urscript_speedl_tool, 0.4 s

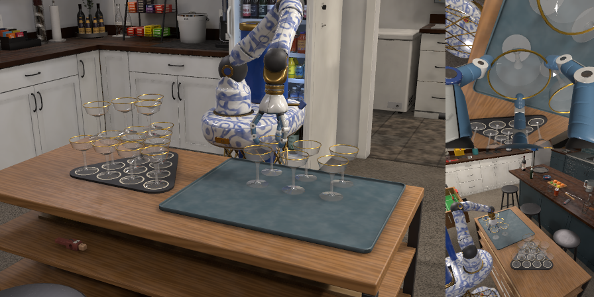R 147 517 1672, -4 100 -7, -48 -8 -88, 76, tips 0 -47 146, 40 23 147, -40 23 146. Base. Camera 633, -1 31 95, 100 2 0

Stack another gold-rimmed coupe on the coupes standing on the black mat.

speedl(in_tool([-0.042, 0.039, -0.119, 0.00, 0.00, 0.00]), a=5)
rq_move(145)
set_thumb([0.000, 0.000, 0.000])
set_index([0.000, 0.000, 0.000])
set_middle([0.000, 0.000, 0.000])
set_base([0.000, 0.000, 0.000])
